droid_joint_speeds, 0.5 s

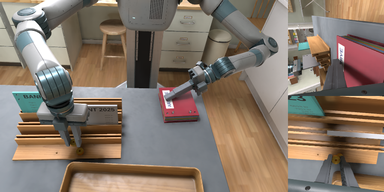R joints 88 27 -86 61 -93 92 -144, 768 -248 866, 0 0 -100, 4 100 0, 23. L joints 40 55 -54 123 86 -35 67, 540 85 854, 29 -86 -41, -16 38 -91, 0. Torso joints 610. Base. Camera 1159 -50 1479, -71 4 -71, 1 100 5

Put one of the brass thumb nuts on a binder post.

[0.01, -0.23, 0.00, 0.27, 0.01, 0.01, -0.12, 0.88, 0.00, 0.00, 0.00, 0.00, 0.00, 0.00, 0.00, 1.00, 0.000, 0.000, 0.000, 0.000]
